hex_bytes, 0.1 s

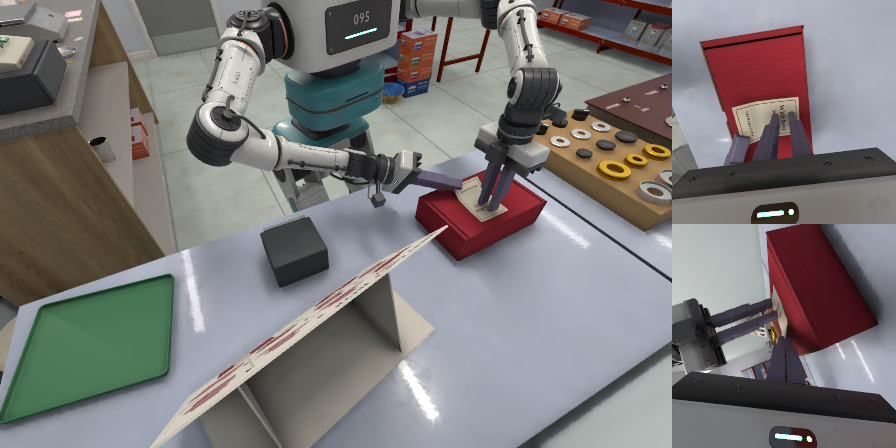R 271 505 597, 96 26 -1, -23 87 44, 0. L 331 507 536, 1 100 -3, 46 -3 -89, 18. Base. Camera 603, -2 73 69, 100 3 0

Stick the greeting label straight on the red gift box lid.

8087FC8007E27C27EEFFB800800800800800800DCF800800800
